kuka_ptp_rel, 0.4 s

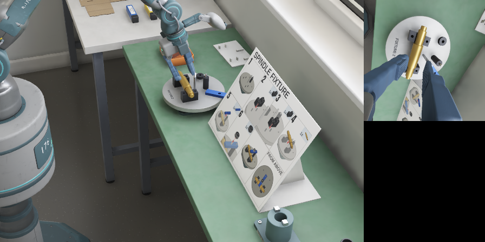R joints -29 37 102 -5 24 96, 582 295 130, 27 11 -96, 85 44 29, 35. Torso joints 178. Base. Camera 756 -1378 1235, -9 78 -62, 99 12 0

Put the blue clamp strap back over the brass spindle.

PTP_REL {A1 1.73, A2 9.75, A3 -18.43, A4 -7.10, A5 12.02, A6 -24.90}
